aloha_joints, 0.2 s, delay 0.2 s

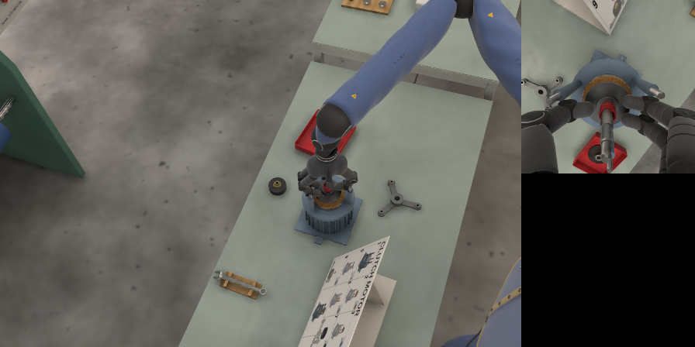R joints 118 26 -120 111 -65 17 137, 712 -89 161, 0 0 -100, 82 57 0, 41, tips 0 -32 159, 15 31 160, -15 31 160. Torso joints 625. Base. Camera 239 701 1700, 37 -40 -84, -83 -54 -11
[2.058, 0.454, -2.099, 1.934, -1.141, 0.303, 2.399, 0.27, 0.000, -0.032, 0.159, 0.015, 0.031, 0.160, -0.015, 0.031, 0.160, 0.625, 0.000, 0.000, 0.000]

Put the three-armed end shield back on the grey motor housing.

[2.136, 0.461, -2.071, 1.931, -1.183, 0.388, 2.388, 0.27, 0.000, -0.033, 0.159, 0.015, 0.031, 0.160, -0.015, 0.031, 0.160, 0.626, 0.000, 0.000, 0.000]
